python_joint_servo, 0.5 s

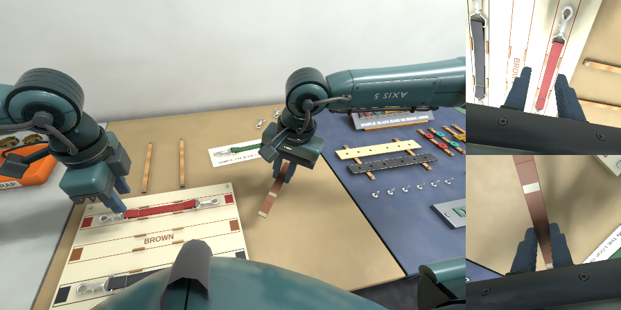R joints 103 49 -106 121 -85 80 -70, 380 -176 80, 0 0 -100, 64 77 0, 18. L joints 103 49 -98 127 -82 86 -12, 352 165 113, 0 0 -100, 100 2 0, 32. Torso joints 315. Base. Camera 109 -13 445, 69 -12 -71, -16 -99 0
right.servo_j([1.805, 0.851, -1.850, 2.115, -1.489, 1.403, -1.216])
right.gripper.move(0.018)
left.servo_j([1.798, 0.862, -1.711, 2.209, -1.436, 1.509, -0.216])
left.gripper.move(0.032)
torso.move(0.315)
base.move(0.000, 0.000, 0.000)

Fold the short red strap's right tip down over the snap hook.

right.servo_j([1.800, 0.818, -1.871, 1.730, -1.437, 1.411, -0.542])
right.gripper.move(0.000)
left.servo_j([1.845, 0.861, -1.662, 2.193, -1.358, 1.564, -0.225])
